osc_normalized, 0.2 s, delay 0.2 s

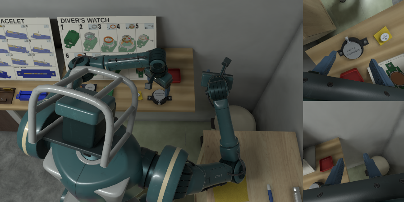R 541 -233 1050, 75 16 -64, 20 -98 -1, 46. L 465 -20 937, 0 -1 -100, 33 95 -1, 80. Base. Camera -189 -284 2088, 44 20 -87, 37 -93 -3

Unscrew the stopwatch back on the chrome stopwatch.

[0.000, 0.000, 0.000, 0.000, 0.000, 0.000, 0.16, -0.006, -0.008, -0.069, 0.016, 0.000, -0.002, -0.19, 0.000, 0.000, 0.000]
